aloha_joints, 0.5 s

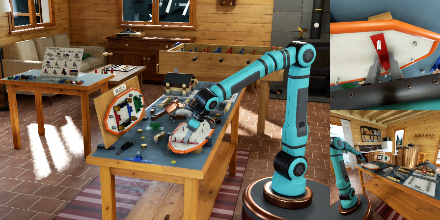R joints -17 -4 118 -22 49 53, 651 120 54, 39 -17 -91, 41 91 0, 21. Base. Camera 965 1904 735, -11 -95 -28, -99 12 0
[-0.304, -0.068, 2.051, -0.379, 0.853, 0.929, 0.19, 0.000, 0.000, 0.000]

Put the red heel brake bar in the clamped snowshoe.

[-0.302, -0.069, 2.053, -0.375, 0.850, 0.916, 0.33, 0.000, 0.000, 0.000]
